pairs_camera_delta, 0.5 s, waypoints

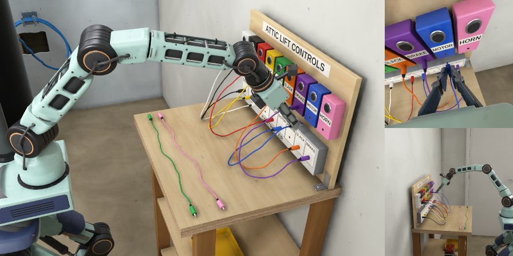R 291 -20 1159, 58 55 60, 32 52 -79, 13. Base. Camera 823, 0 -83 -55

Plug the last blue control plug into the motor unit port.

position x=+12 y=-17 z=-9 rotation rx=+0.2 ry=+1.4 rz=+0.5 grip=-12 | base forward=+0 left=+0 turn_left=+0.0
